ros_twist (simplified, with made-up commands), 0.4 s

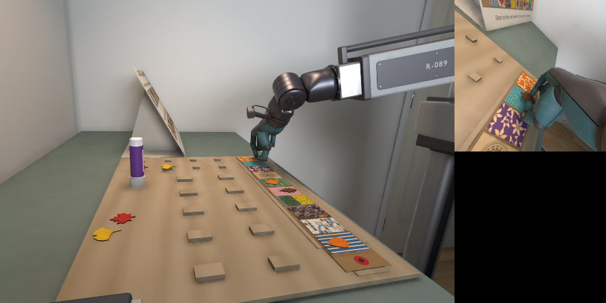R 516 -284 883, 1 0 -100, -12 -99 0, 0, tips 18 32 105, 18 62 105, 7 32 73, -8 29 66, -17 31 59. Base. Camera 880 365 1100, -37 -89 -26, -93 36 5

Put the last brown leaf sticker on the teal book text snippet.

twist: {linear: {x: -0.003, y: 0.004, z: -0.017}, angular: {x: 0.00, y: 0.00, z: 0.05}}
gripper: {position: 0.000}
thumb: {thumb_x: 0.000, thumb_y: 0.000, thumb_z: 0.000}
index: {index_x: 0.000, index_y: 0.000, index_z: 0.000}
middle: {middle_x: 0.000, middle_y: 0.000, middle_z: 0.000}
ring: {ring_x: 0.000, ring_y: 0.000, ring_z: 0.000}
little: {little_x: 0.000, little_y: 0.000, little_z: 0.000}
cmd_vel: {linear: {x: 0.000, y: 0.000}, angular: {z: 0.000}}
